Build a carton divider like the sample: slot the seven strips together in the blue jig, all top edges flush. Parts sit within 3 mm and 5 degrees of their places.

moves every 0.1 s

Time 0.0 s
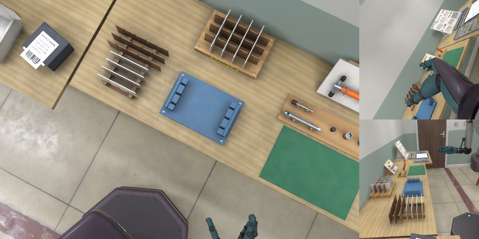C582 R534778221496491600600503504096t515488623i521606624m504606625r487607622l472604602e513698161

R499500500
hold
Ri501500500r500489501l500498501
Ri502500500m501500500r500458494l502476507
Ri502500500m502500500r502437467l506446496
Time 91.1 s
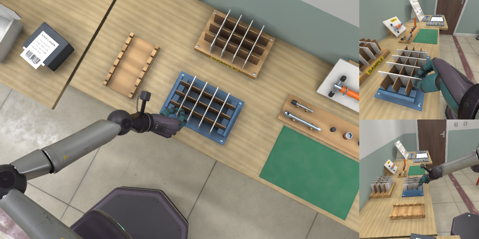C582 R498831304532580551585499448000t516539625i523553625m506554625r490543556l478542551e393750246

Re515473509
Re515475508
Re516477508
Re518477508
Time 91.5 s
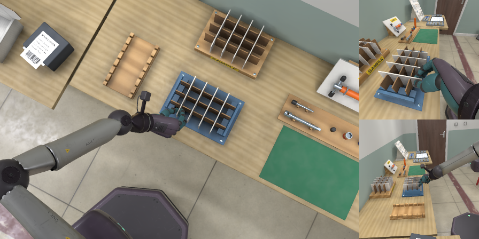C582 R498831304532580551585499448000t516539625i523552625m506554625r490543556l478542551e398741249

Re519477508
Re520478508
Rt497508497m500498499e521479508
Rt498506497i500498499m500499499e520481507
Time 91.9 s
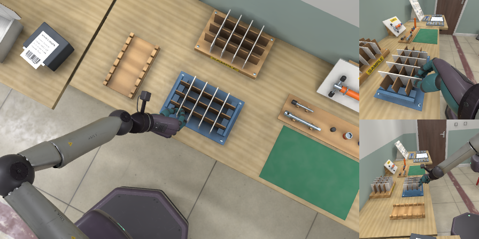C582 R498831304532580551585499447000t516539625i523552625m506554625r490543556l478542551e404733251

Rt499502499i500499500
Rt500499500i500501500m500501500
Rt500497500i500503500m500504500
Rt500495500i500505500m500506500
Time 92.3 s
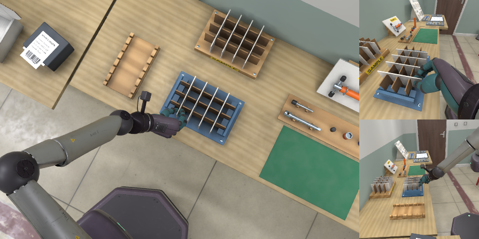C582 R498831304532580551585499447002t516537625i523553625m506555625r490543556l478542551e407730252

Rt500484499i500517500m500516500r500498504l500498504
Rt500474500i500523501m500521501r500499503l500499503
Rt500476500i500525501m500518501r500498506l501498505
R501499498t499486500m500523500l501500503
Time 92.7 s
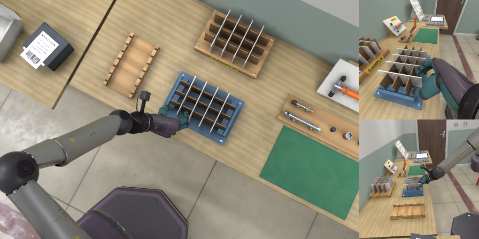C582 R497831305532580551585499448044t516513625i523575626m506570625r490541560l478540555e407730252

Ri500512500m500524500l500500503
Ri500509499m500524499r500500502l500500502
Ri500508499m501523500r500500502
Ri500507499m501523499r500500502l500500502
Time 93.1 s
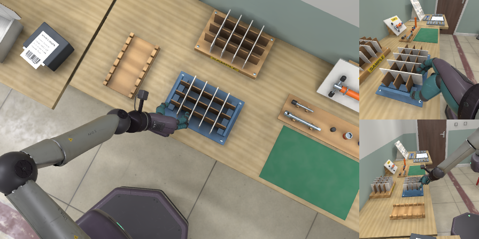C582 R496831305532580551585499448058t515508624i524584626m506578624r490540563l478540558e407730252

Rm501523499r500500502
Rm501524499r500500502l501500501
Rm501525499
Rm501525499
Rm501526499
R509498493m502527499
